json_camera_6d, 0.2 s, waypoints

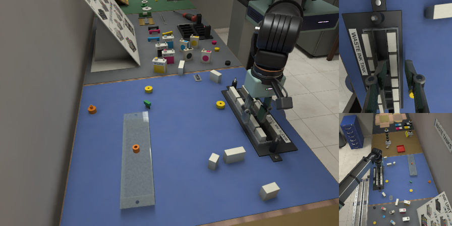R 223 10 622, 2 75 66, -99 12 -11, 33. Base. Camera 480, -2 -75 -66
{"arm": {"position": [0.223, 0.010, 0.622], "rotation": [0.165, 0.653, -0.739, -0.986, 0.125, -0.110], "gripper": 0.033}, "base": [0.000, 0.000, 0.000]}

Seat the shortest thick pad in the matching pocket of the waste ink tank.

{"arm": {"position": [0.183, 0.014, 0.576], "rotation": [-0.070, 0.665, -0.744, -0.997, -0.031, 0.066], "gripper": 0.034}, "base": [0.000, 0.000, 0.000]}
